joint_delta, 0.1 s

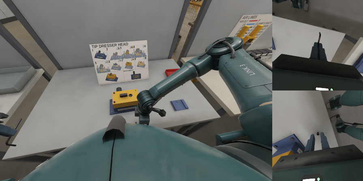R joints 91 25 -124 123 -109 61 -156, 302 -86 885, 0 1 -100, -98 20 0, 20. L joints 90 103 -88 129 -89 91 -154, 277 422 1048, 0 0 -100, 0 100 0, 4. Torso joints 473. Base. Head -10 50. Camera 105 -13 1397, 63 -11 -77, -17 -99 0

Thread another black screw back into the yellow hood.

R500498497502491500496500 L499500499500499499500497 T501 B500500500 E500500
